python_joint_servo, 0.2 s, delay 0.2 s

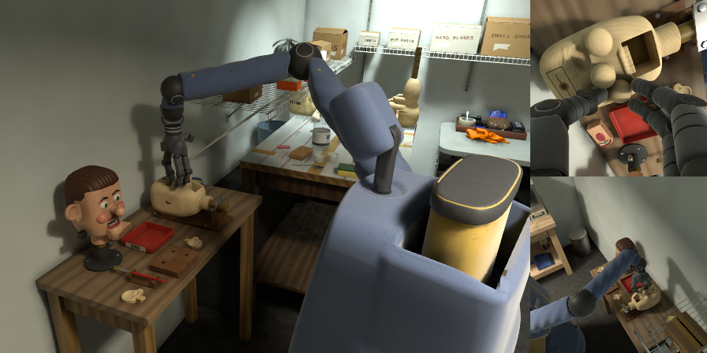R joints 128 19 -126 86 -70 36 -19, 858 -113 165, 0 0 -100, -99 16 0, 29, tips 0 -27 177, 15 26 178, -15 25 178. Torso joints 461. Base. Camera -248 813 813, 55 -73 -41, -79 -61 3
arm.servo_j([2.229, 0.324, -2.203, 1.498, -1.227, 0.636, -0.328])
arm.gripper.move(0.029)
arm.move_thumb(0.000, -0.027, 0.177)
arm.move_index(0.015, 0.026, 0.178)
arm.move_middle(-0.015, 0.025, 0.178)
torso.move(0.461)
base.move(0.000, 0.000, 0.000)

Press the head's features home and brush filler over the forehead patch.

arm.servo_j([2.236, 0.323, -2.202, 1.495, -1.234, 0.644, -0.333])
arm.gripper.move(0.020)
arm.move_thumb(0.000, -0.021, 0.177)
arm.move_index(0.015, 0.021, 0.178)
arm.move_middle(-0.015, 0.020, 0.178)
